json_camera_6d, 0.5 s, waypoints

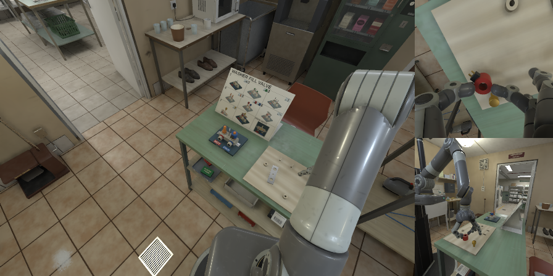R 529 232 851, 0 62 78, -43 -71 56, 27, tips 0 -28 158, 30 94 176, 0 23 160, -30 95 176. Base. Camera 877, 0 -63 -78
{"arm": {"position": [0.529, 0.232, 0.851], "rotation": [-0.905, 0.332, -0.266, -0.426, -0.707, 0.565], "gripper": 0.027, "thumb": [0.000, -0.028, 0.158], "index": [0.030, 0.094, 0.176], "middle": [0.000, 0.023, 0.160], "ring": [-0.030, 0.095, 0.176]}, "base": [0.000, 0.000, 0.000]}

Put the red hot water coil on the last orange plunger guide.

{"arm": {"position": [0.468, 0.174, 0.862], "rotation": [-0.932, 0.282, -0.227, -0.362, -0.726, 0.584], "gripper": 0.013, "thumb": [0.000, -0.021, 0.156], "index": [0.030, 0.094, 0.176], "middle": [0.000, 0.012, 0.155], "ring": [-0.030, 0.095, 0.177]}, "base": [0.000, 0.000, 0.000]}
